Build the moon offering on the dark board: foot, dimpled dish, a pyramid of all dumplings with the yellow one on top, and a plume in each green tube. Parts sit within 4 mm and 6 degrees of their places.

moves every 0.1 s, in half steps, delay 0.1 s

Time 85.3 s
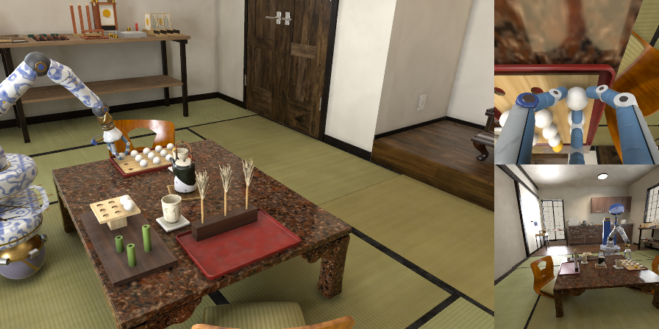C524 R341685689522597514494487599034t500475647i522512646m478513647e287568638

R500488500
R500476494
R505474478500502500500
R514478455500504500500
R522478429500508500500
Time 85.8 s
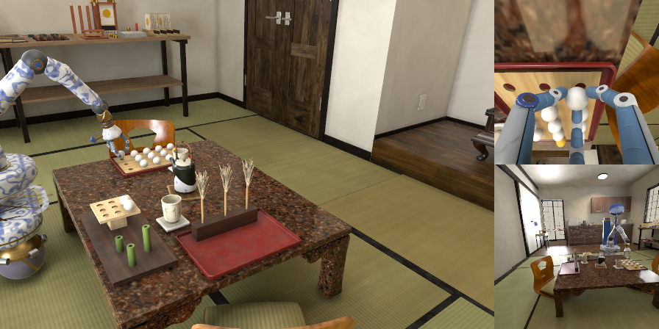C524 R343680684522597514495487599034t500475647i522512646m478513647e286564634

R529476408500510500500
R533476398500512500500
R535476396500512500500
R535476396500514500500
R535478396500514500500
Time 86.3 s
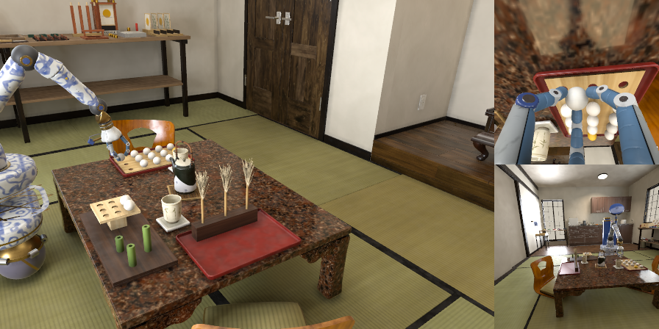C524 R351674657524596512506487599034t500475647i522512646m478513647e286558618

R535478396500514498500
R535476396500516498500
R535474396500520500500
R535472398500526500500i497499499m504496498
R533474402498532498500
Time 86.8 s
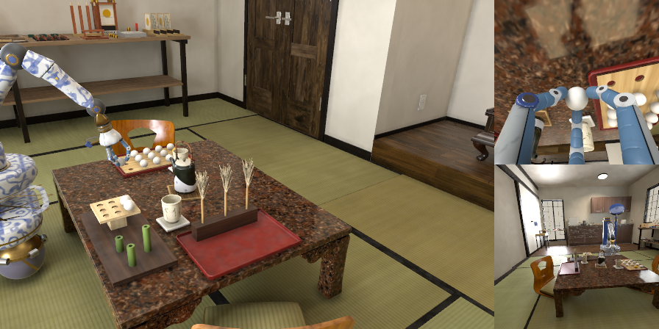C524 R361667629527596508523486596034t500475647i522512646m478513647e284555605

R529478404498534496500
R529482400500532498500
R529486396500528498500
R531490394500522498500
R531492392498518498500
